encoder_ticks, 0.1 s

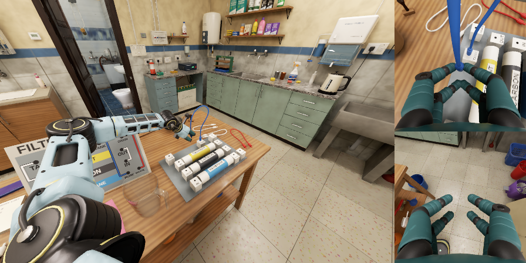R joints 47 62 -10 111 62 -96 114, 538 -379 312, 67 -1 -74, -1 -100 0, 26, tips 18 -21 131, 19 21 131, -19 21 131, -19 -20 131. L joints 107 79 -119 94 -101 41 -69, 582 456 116, 62 0 -78, 0 -100 0, 8, tips 19 11 130, 19 -13 130, -19 -4 130, -19 6 130. Torso joints 653. Base. Head 37 34. Camera 123 54 571, 66 50 -57, 60 -80 0
2578,2756,1934,3316,2754,957,3343,26,18,-21,131,19,21,131,-19,21,131,-19,-20,131,3268,2945,699,3118,899,2520,1265,8,19,11,130,19,-13,130,-19,-4,130,-19,6,130,653,0,0,2048,2468,2440

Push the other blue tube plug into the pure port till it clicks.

2578,2755,1933,3315,2753,958,3342,26,18,-21,131,19,21,131,-19,20,131,-19,-21,131,3279,2964,703,3314,646,2633,1641,0,19,-13,116,19,23,105,-19,31,101,-19,-29,102,653,0,0,2048,2466,2440
